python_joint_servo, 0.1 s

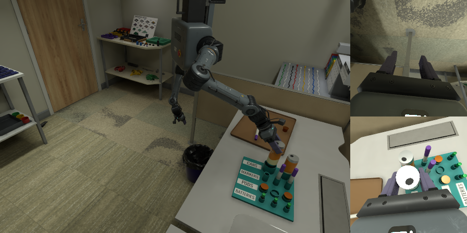R joints 93 132 -120 116 -20 -29 -80, 235 -712 899, 49 -51 -71, -72 -69 0, 53. L joints 8 19 -125 57 34 -61 131, 69 224 441, 42 28 -87, -56 83 0, 60. Torso joints 405. Base. Camera -517 -1295 1581, 27 79 -56, 96 -29 4
right.servo_j([1.616, 2.306, -2.093, 2.026, -0.341, -0.504, -1.399])
right.gripper.move(0.053)
left.servo_j([0.132, 0.336, -2.178, 1.002, 0.594, -1.070, 2.285])
left.gripper.move(0.060)
torso.move(0.405)
base.move(0.000, 0.000, 0.000)

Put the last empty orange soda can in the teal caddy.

right.servo_j([1.619, 2.309, -2.108, 2.027, -0.317, -0.505, -1.410])
right.gripper.move(0.050)
